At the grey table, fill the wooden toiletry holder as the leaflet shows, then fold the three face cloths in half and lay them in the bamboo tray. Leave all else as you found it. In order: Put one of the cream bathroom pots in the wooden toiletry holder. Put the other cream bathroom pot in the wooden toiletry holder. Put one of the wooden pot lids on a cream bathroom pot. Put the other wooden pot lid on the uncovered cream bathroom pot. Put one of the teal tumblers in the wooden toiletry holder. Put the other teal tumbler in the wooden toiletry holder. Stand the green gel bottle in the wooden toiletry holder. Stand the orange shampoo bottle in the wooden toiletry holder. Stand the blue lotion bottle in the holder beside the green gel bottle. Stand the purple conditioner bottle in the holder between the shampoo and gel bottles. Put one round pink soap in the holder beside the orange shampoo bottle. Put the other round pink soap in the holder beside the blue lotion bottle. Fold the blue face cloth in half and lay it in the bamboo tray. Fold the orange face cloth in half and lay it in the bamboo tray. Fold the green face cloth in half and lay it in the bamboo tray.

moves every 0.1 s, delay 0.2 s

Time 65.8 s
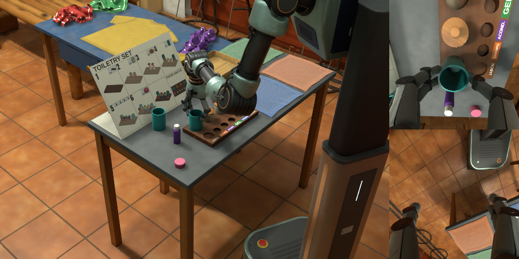C537 R687731668500600500408500462126t500425646i512574647m488574647e745636628 L508761619500600500574500433046t500532645i512469646m488469646e538695546

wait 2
L500500499t500490498i500508499m500508499
Lt500497500i500503500m500503500
Lt500501500i500499500m500499500
Lt500502500i500498500m500498500
Lt500503500i500497500m500497500
Lt500504500i500496500m500496500
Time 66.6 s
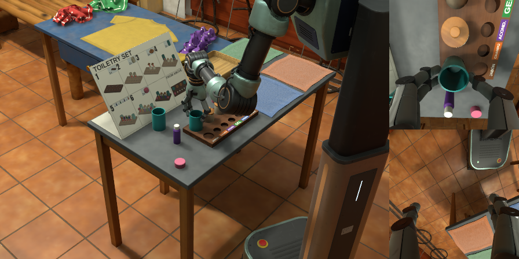C537 R687731668500600500408500462126t500425646i512574647m488574647e745636628 L508761619500600500574500433050t500534645i512467647m488467647e538695546

L500500499t500508500i500492500m500492500
hold
hold
Li500498500m500498500
hold
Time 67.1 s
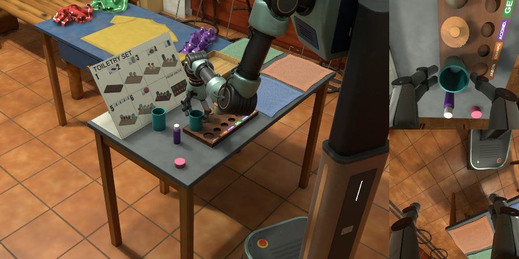C537 R687731668500600500408500462126t500425646i512574647m488574647e745636628 L508762619500600500574500433064t500541645i512460647m488460647e538695546

hold
L500493499
L500487499
L499482499
L498480499
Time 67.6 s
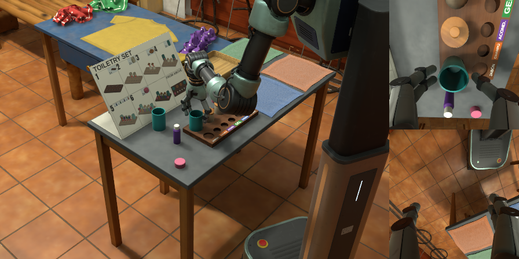C537 R687731668500600500408500462126t500425646i512574647m488574647e745636628 L508759619500600500574500433066t500542645i512459647m488459647e537695545

L494480500
L489481501
L480487503
L473495504
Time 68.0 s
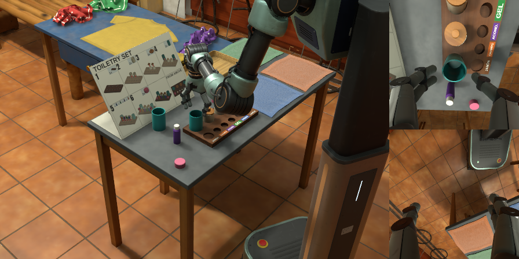C537 R687731668500600500408500462126t500425646i512574647m488574647e745636628 L506752619500600500574500433066t500542645i512459647m488459647e532693545

L470500504
L469500504
L469499504
L470499505
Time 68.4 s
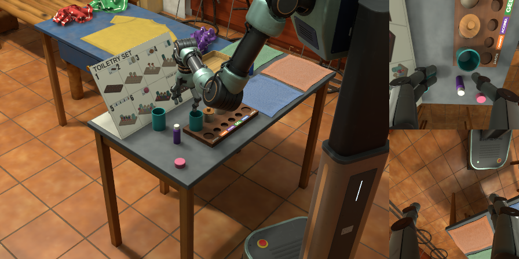C537 R687731668500600500408500462126t500425646i512574647m488574647e745636628 L494750622500600500574500433066t500542645i512459647m488459647e524690549

L470499505
L471499504
L472500503
L475502503
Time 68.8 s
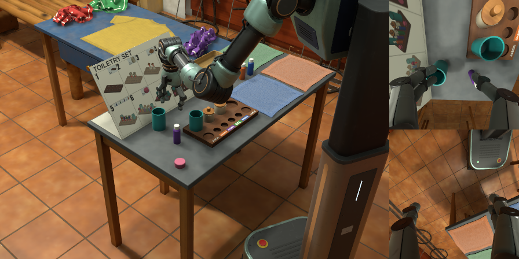C537 R687731668500600500408500462126t500425646i512574647m488574647e745636628 L480750624500600500574500433066t500542645i512459647m488459647e517686554

L482507502
L488512501
L495514500
L499513500
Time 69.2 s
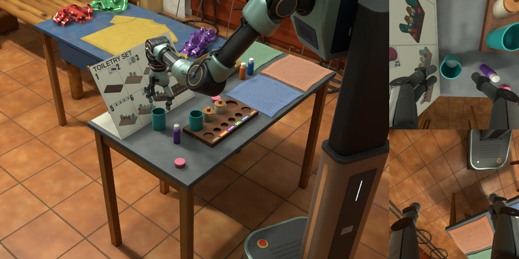C537 R687731668500600500408500462126t500425646i512574647m488574647e745636628 L472752625500600500574500433066t500542645i512459647m488459647e515684560

L501507500
hold
hold
hold
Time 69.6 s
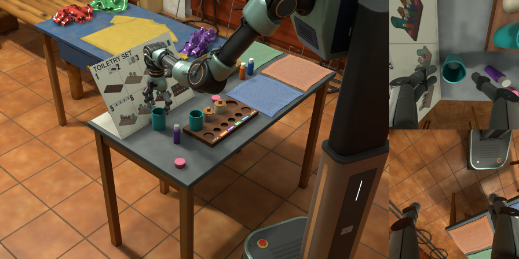C537 R687731668500600500408500462126t500425646i512574647m488574647e745636628 L471757626500600500574500433066t500542645i512459647m488459647e516685561

hold
L500506499t500498500i500502500m500502500
L500513498t500494500i500504500m500504500
L500515499t500498500i500501500m500501500
L500512499i500501500m500501500
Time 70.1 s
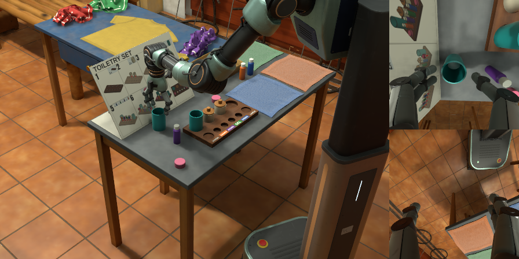C537 R687731668500600500408500462126t500425646i512574647m488574647e745636628 L471759626500600500574500433065t500541645i512460647m488460647e516685562

L500507499
hold
hold
hold
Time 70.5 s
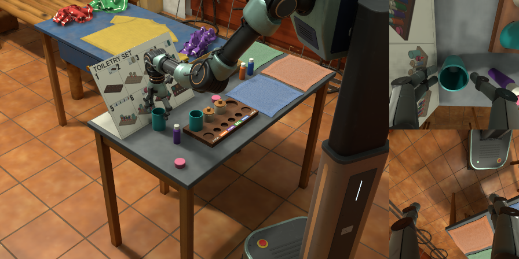C537 R687731668500600500408500462126t500425646i512574647m488574647e745636628 L471763626500600500574500433061t500539645i512461647m488461647e517686564

Lt500492500i500508500m500508500
Lt500488500i500512500m500512500
Li500512500m500512500
Lt500497499i500502499m500502499
Lt500493498i500504499m500504499
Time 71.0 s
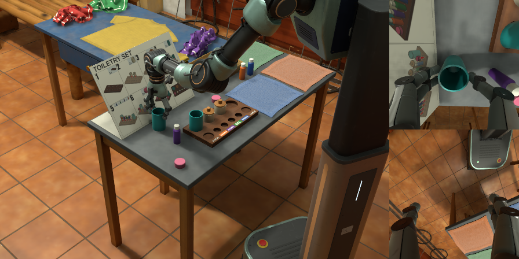C537 R687731668500600500408500462126t500425646i512574647m488574647e745636628 L471763626500600500574500433047t500533646i512469647m488469647e517686563

Lt500487497i500508498m500508498
Li500509498m500509498
Lt500486497i500511498m500511498
Li500512498m500512498
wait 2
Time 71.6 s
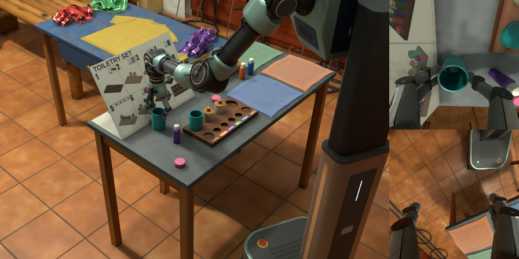C537 R687731668500600500408500462126t500425646i512574647m488574647e745636628 L471763625500600500574500433046t500531645i512468647m488468647e517686563

L500491499
L500483499
L501476499
L503473498
L505469496
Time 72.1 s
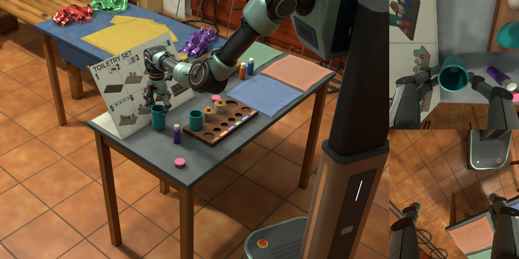C537 R687731668500600500408500462126t500425646i512574647m488574647e745636628 L471756626500600500574500433046t500531645i512469647m488468647e516685561

L507469494
L509471493
L511474492
L510478492
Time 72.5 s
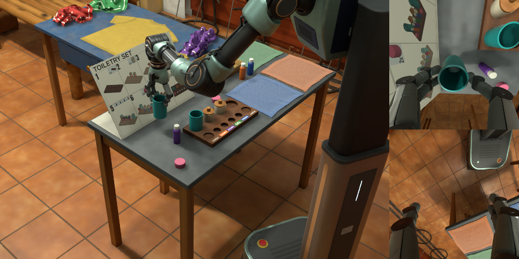C537 R687731668500600500408500462126t500425646i512574647m488574647e745636628 L474744624500600500574500433046t500531645i512469647m488468647e513683554

L508482494
L505490497
hold
hold
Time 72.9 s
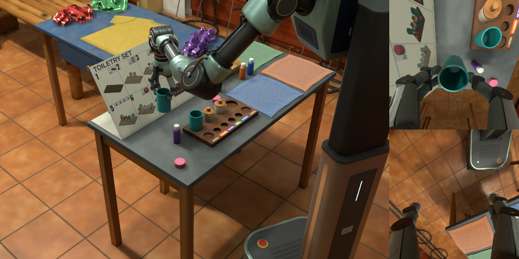C537 R687731668500600500408500462126t500425646i512574647m488574647e745636628 L477737622500600500574500433046t500531645i512469647m488468647e511681549

hold
hold
B502496502
B504489504
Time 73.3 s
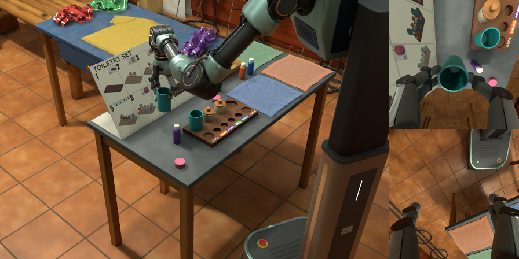C537 R687731668500600500408500462126t500425646i512574647m488574647e745636628 L477737622500600500574500433046t500531645i512469647m488468647e511681549

B507481507
L503498501 B510474511
B514467514
B516461516
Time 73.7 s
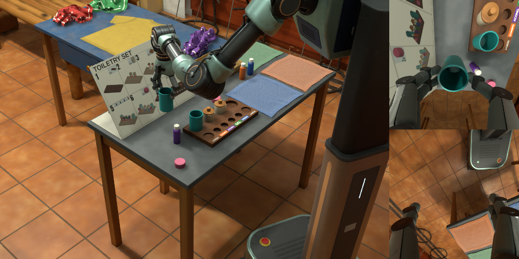C537 R690730675500600500408500460126t500425646i512574647m488574647e749636636 L481738623500600500575500434046t500531645i512469647m488468647e517681553

B519454519
B521450521
B523444523
B524441524
